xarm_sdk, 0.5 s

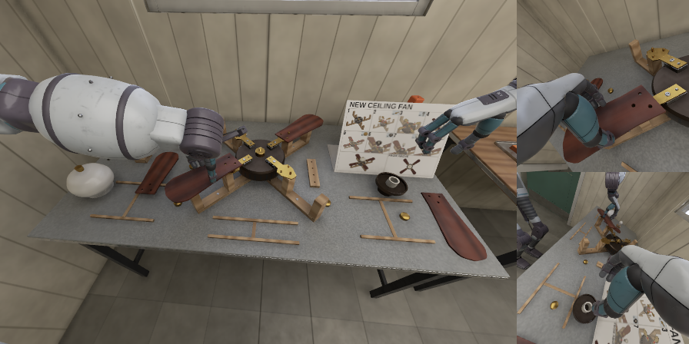R 705 -443 272, 1 0 -100, -1 100 0, 60, tips 21 18 153, 33 98 155, 9 99 155. L 594 255 170, 1 2 -100, -64 -77 -2, 68, tips 21 -12 154, 31 -97 155, 6 -104 155. Base. Camera 216 13 622, 66 11 -75, 16 -99 0
right.set_servo_cartesian([704.7, -443.1, 271.7, -179.9, 0.3, -179.5])
right.set_gripper_position(431)
right.move_thumb(21.3, 17.6, 153.4)
right.move_index(33.2, 98.1, 154.6)
right.move_middle(9.1, 98.6, 154.9)
left.set_servo_cartesian([594.1, 254.9, 170.2, -179.0, 0.3, -39.6])
left.set_gripper_position(484)
left.move_thumb(21.0, -12.2, 153.5)
left.move_index(30.7, -96.9, 155.2)
left.move_middle(6.2, -103.9, 154.8)
base.move(0.0, 0.0, 0.0)

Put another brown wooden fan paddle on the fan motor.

right.set_servo_cartesian([704.5, -443.1, 271.9, -179.9, 0.3, -179.5])
right.set_gripper_position(432)
right.move_thumb(21.6, 17.4, 153.5)
right.move_index(33.2, 98.2, 154.6)
left.set_servo_cartesian([590.7, 254.1, 158.0, -179.1, 0.4, -38.6])
left.set_gripper_position(380)
left.move_thumb(24.0, -47.4, 148.0)
left.move_index(29.9, -74.2, 150.9)
left.move_middle(5.5, -91.8, 152.7)
base.move(-0.1, 0.0, 0.0)
